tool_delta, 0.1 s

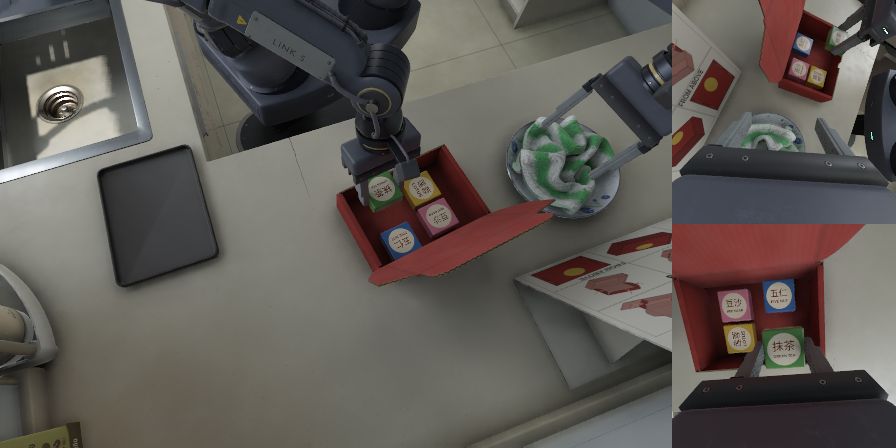R 78 662 310, 10 97 -20, -89 0 -45, 55. L 359 567 339, -47 86 -19, -62 -17 77, 92. Base. Camera 748, 0 94 35, 100 0 0

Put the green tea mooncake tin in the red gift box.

R495496543500500500495 L500500500500500500500 B500500500
